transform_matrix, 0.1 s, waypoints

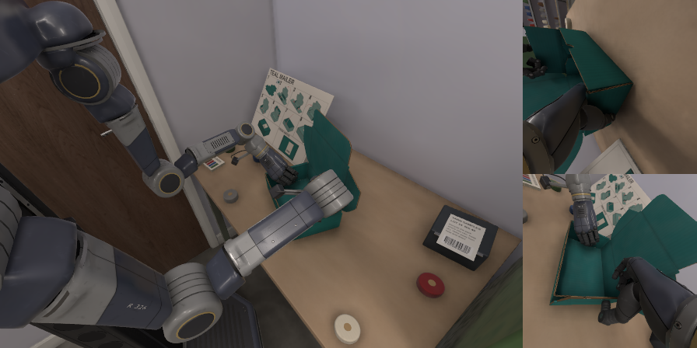R 518 41 121, 5 9 -99, 40 91 10, 29, tips 16 16 107, 16 77 108, 6 44 74, -10 41 66, -21 39 60. L 506 285 23, 66 18 -73, -6 98 19, 4, tips 14 -47 124, 20 -67 124, 4 -66 124, -12 -64 121, -27 -68 109. Base. Camera 330 -366 649, 9 74 -66, 97 -22 -12
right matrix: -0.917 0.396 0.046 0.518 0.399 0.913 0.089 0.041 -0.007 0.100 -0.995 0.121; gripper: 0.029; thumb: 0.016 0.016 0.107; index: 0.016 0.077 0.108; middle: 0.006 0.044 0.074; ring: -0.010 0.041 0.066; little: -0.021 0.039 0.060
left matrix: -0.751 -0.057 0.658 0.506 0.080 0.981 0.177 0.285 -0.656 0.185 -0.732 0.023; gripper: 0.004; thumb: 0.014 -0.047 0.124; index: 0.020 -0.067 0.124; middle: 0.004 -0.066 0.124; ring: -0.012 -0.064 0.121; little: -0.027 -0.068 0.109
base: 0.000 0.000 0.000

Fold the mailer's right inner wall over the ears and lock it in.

right matrix: -0.910 0.413 0.042 0.521 0.415 0.906 0.087 -0.009 -0.002 0.096 -0.995 0.118; gripper: 0.026; thumb: 0.018 0.018 0.105; ring: -0.010 0.040 0.066; little: -0.021 0.039 0.059
left matrix: -0.752 -0.051 0.658 0.506 0.085 0.981 0.172 0.282 -0.654 0.185 -0.733 0.014; gripper: 0.000; thumb: 0.019 -0.074 0.110; index: 0.021 -0.058 0.122; middle: 0.005 -0.061 0.123; ring: -0.012 -0.063 0.120; little: -0.027 -0.067 0.109
